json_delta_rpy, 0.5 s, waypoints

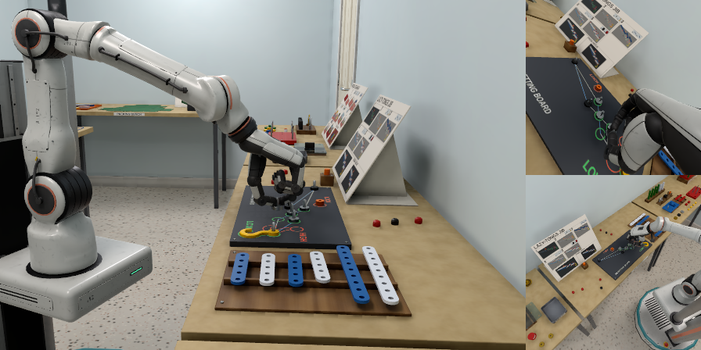R 541 183 43, 4 3 -100, 74 67 6, 0, tips 25 53 155, 27 78 158, 9 62 97, -14 58 87, -30 57 78. Base. Camera 937 -797 372, -40 89 -24, 91 41 1

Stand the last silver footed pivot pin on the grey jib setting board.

{"arm": {"position": {"x": -1.8, "y": 12.8, "z": -25.0}, "rotation": {"roll": 0.4, "pitch": 0.2, "yaw": 0.0}, "thumb": {"thumb_x": 0.6, "thumb_y": 3.3, "thumb_z": -1.2}, "index": {"index_x": 0.4, "index_y": -3.3, "index_z": -1.5}, "middle": {"middle_x": -0.1, "middle_y": 0.0, "middle_z": -0.1}, "ring": {"ring_x": -0.2, "ring_y": 0.3, "ring_z": -0.4}, "little": {"little_x": 0.6, "little_y": 0.0, "little_z": 0.0}}, "base": {"forward": -0.2, "left": 0.5, "turn_left": 0.0}}
